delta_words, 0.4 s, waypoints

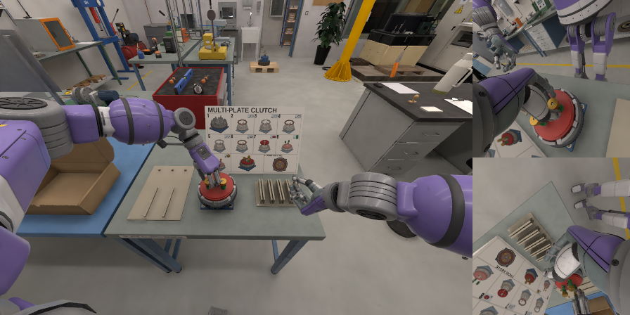R 185 417 292, -38 33 87, -3 93 -36, 14, tips 14 23 124, 24 50 125, 7 52 125, -10 43 56. L -101 457 343, -1 100 0, -76 -1 65, 30, tips 17 -24 124, 24 -69 125, 6 -69 125, -10 -42 61. Base. Head 14 45. Camera 1437, 0 70 71, 100 0 0

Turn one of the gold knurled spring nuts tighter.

R right 0 tipaway 0 open 1t500500500i500500501m500500500r500499501 L up 1 near 1 ccw 45 open 1t498500500i500499500m500500500r500501505 B500500500
